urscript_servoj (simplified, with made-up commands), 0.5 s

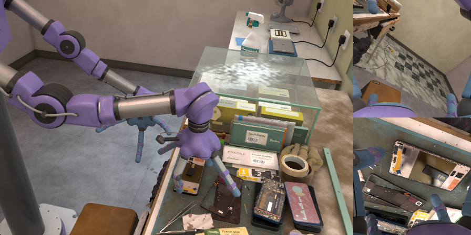R joints 49 12 49 47 -120 -8, 738 -403 41, 3 -3 -100, 75 66 0, 135, tips 0 -77 179, 146 0 157, 0 77 179, -146 0 157. L joints 45 -12 13 119 -117 91, 549 -155 35, -32 -95 4, -10 7 99, 195, tips 0 137 159, 138 0 162, 0 -138 162, -138 0 162. Camera 539 -1075 725, 16 81 -56, 99 -16 4
right: servoj([0.8570, 0.2074, 0.8591, 0.8189, -2.0934, -0.1428])
right: rq_move(79)
right: set_thumb([0.000, -0.077, 0.179])
right: set_index([0.146, 0.000, 0.157])
right: set_middle([0.000, 0.077, 0.179])
right: set_ring([-0.146, 0.000, 0.157])
left: servoj([0.7857, -0.2104, 0.2244, 2.0706, -2.0440, 1.5948])
left: rq_move(0)
left: set_thumb([0.000, 0.137, 0.159])
left: set_index([0.138, 0.000, 0.162])
left: set_middle([0.000, -0.138, 0.162])
left: set_ring([-0.138, 0.000, 0.162])

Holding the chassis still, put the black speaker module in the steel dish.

right: servoj([0.8578, 0.2058, 0.8270, 0.7923, -2.0394, -0.1981])
right: rq_move(78)
right: set_index([0.147, 0.000, 0.157])
right: set_ring([-0.147, 0.000, 0.157])
left: servoj([0.7889, -0.2103, 0.2182, 2.0708, -2.0435, 1.5917])
left: set_index([0.139, 0.000, 0.161])
left: set_middle([0.000, -0.139, 0.161])
left: set_ring([-0.139, 0.000, 0.161])
